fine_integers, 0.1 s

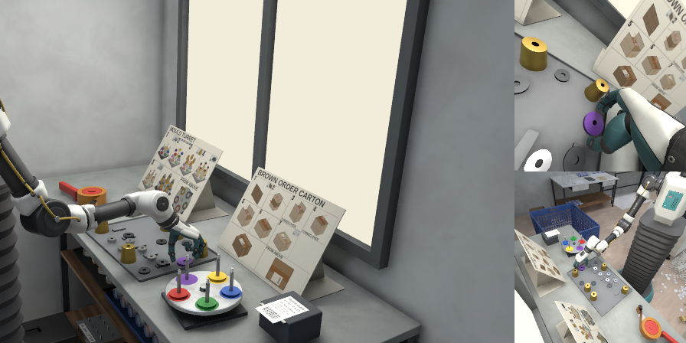R 536 -367 30, 0 0 -100, 91 -42 0, 59, tips 15 10 124, 24 83 126, 6 84 125, -9 40 66, -21 39 60. Base. Camera -618 -1399 827, 79 53 -31, 58 -81 7
53628,-36741,3015,-26415,-16945,2,5852,1505,990,12448,2350,8332,12567,597,8351,12528,-948,4009,6569,-2148,3880,5967,0,0,0

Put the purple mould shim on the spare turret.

53625,-36749,2481,-26421,-16945,-7,5892,1514,987,12450,2348,8350,12568,591,8414,12530,-951,4002,6521,-2127,3899,5923,-14,-4,-5
